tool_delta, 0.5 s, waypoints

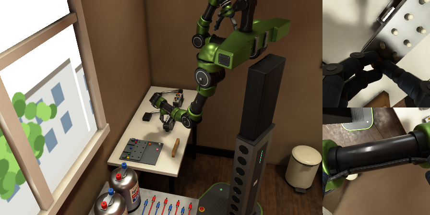R 373 635 1704, 0 100 0, -71 0 71, 126, tips 0 -75 146, 12 74 147, -12 74 147. L -30 1306 1652, -2 100 -1, 94 2 33, 0, tips 0 14 144, 12 -6 147, -12 2 143. Base. Camera 2261, -3 58 82, 100 5 0

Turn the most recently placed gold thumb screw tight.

R500501500 L501500489500499436515t500505501i500490500m500485503 B500500500
